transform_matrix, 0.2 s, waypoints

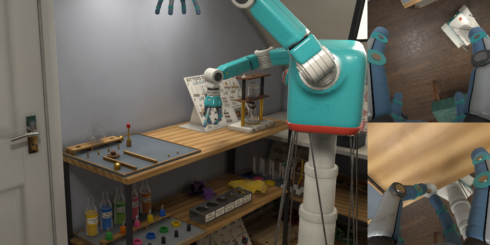R 498 -255 963, 0 0 -100, -98 20 0, 10, tips 0 -12 122, 76 0 122, 0 11 121, -83 0 119. L 502 240 1467, 0 0 -100, 0 -100 0, 126, tips 0 73 123, 73 0 123, 0 -73 123, -73 0 123. Base. Camera -40 1854 1493, 30 -92 -24, -95 -31 0
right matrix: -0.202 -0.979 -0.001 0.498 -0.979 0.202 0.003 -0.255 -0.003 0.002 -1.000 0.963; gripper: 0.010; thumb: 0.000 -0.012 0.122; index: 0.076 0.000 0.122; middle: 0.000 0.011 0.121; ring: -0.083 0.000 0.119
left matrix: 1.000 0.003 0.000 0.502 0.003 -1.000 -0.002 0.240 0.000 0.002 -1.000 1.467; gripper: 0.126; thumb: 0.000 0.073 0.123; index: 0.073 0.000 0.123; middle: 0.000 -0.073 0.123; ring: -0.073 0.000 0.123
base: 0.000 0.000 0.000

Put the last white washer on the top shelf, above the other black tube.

right matrix: -0.176 -0.984 -0.002 0.493 -0.984 0.176 0.003 -0.273 -0.003 0.003 -1.000 0.985; gripper: 0.001; thumb: 0.000 -0.006 0.119; index: 0.075 0.000 0.121; middle: 0.000 0.002 0.117; ring: -0.085 0.000 0.118
left matrix: 1.000 0.003 -0.002 0.504 0.003 -1.000 -0.002 0.240 -0.002 0.002 -1.000 1.466
